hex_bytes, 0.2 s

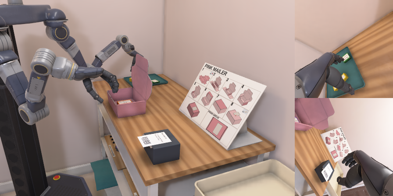R -148 311 797, 56 82 -14, 70 -37 61, 47, tips 15 16 124, 21 78 126, 4 78 126, -13 78 122, -28 81 109. L -61 434 1601, -1 100 -1, -88 -1 -47, 96, tips 15 9 124, 21 -101 126, 4 -103 125, -13 -103 122, -28 -102 103. Base. Camera 1419, 0 38 93, 100 0 0

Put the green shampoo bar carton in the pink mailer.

8008008008008008008368008008008008008008008008008008008008008008007DE5A181D8018007D8000800800800800800800800800800800800800800800800800800800
